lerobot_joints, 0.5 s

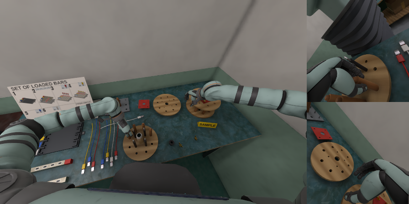R joints 69 64 -83 105 65 -51 68, 509 -199 172, 0 0 -100, 94 34 0, 42, tips 13 12 105, 20 66 105, 6 67 106. L joints 40 54 -60 104 124 -86 -62, 319 170 84, 3 -1 -100, 66 75 1, 12, tips 13 -26 104, 20 -49 105, 5 -51 105. Torso joints 384. Base. Head 3 49. Camera 80 4 662, 65 3 -76, 5 -100 0
{"right_j1.pos": 68.8, "right_j2.pos": 64.0, "right_j3.pos": -82.7, "right_j4.pos": 105.1, "right_j5.pos": 64.9, "right_j6.pos": -51.4, "right_j7.pos": 67.6, "right_grip.pos": 53, "right_thumb_x.pos": 12.5, "right_thumb_y.pos": 11.6, "right_thumb_z.pos": 104.9, "right_index_x.pos": 20.4, "right_index_y.pos": 66.4, "right_index_z.pos": 105.5, "right_middle_x.pos": 5.9, "right_middle_y.pos": 67.0, "right_middle_z.pos": 105.8, "left_j1.pos": 40.4, "left_j2.pos": 54.4, "left_j3.pos": -60.1, "left_j4.pos": 103.8, "left_j5.pos": 123.8, "left_j6.pos": -85.8, "left_j7.pos": -61.7, "left_grip.pos": 14, "left_thumb_x.pos": 12.7, "left_thumb_y.pos": -25.9, "left_thumb_z.pos": 104.4, "left_index_x.pos": 19.7, "left_index_y.pos": -49.5, "left_index_z.pos": 104.9, "left_middle_x.pos": 5.3, "left_middle_y.pos": -50.5, "left_middle_z.pos": 104.6, "t1.pos": 384.0, "forward.pos": 0.0, "left.pos": 0.0, "turn_left.pos": 0.0, "pan.pos": 3.0, "tilt.pos": 48.6}

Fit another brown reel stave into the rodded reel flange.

{"right_j1.pos": 68.8, "right_j2.pos": 64.0, "right_j3.pos": -82.7, "right_j4.pos": 105.1, "right_j5.pos": 65.0, "right_j6.pos": -51.4, "right_j7.pos": 67.6, "right_grip.pos": 53, "right_thumb_x.pos": 12.7, "right_thumb_y.pos": 11.0, "right_thumb_z.pos": 104.8, "right_index_x.pos": 20.4, "right_index_y.pos": 66.6, "right_index_z.pos": 105.5, "right_middle_x.pos": 5.8, "right_middle_y.pos": 67.1, "right_middle_z.pos": 105.7, "left_j1.pos": 40.3, "left_j2.pos": 54.4, "left_j3.pos": -60.1, "left_j4.pos": 103.7, "left_j5.pos": 123.6, "left_j6.pos": -85.8, "left_j7.pos": -61.8, "left_grip.pos": 18, "left_thumb_x.pos": 12.6, "left_thumb_y.pos": -23.7, "left_thumb_z.pos": 104.7, "left_index_x.pos": 19.7, "left_index_y.pos": -51.0, "left_index_z.pos": 104.9, "left_middle_x.pos": 5.3, "left_middle_y.pos": -51.6, "left_middle_z.pos": 104.6, "t1.pos": 383.9, "forward.pos": 0.2, "left.pos": -0.1, "turn_left.pos": 0.0, "pan.pos": 2.9, "tilt.pos": 48.6}
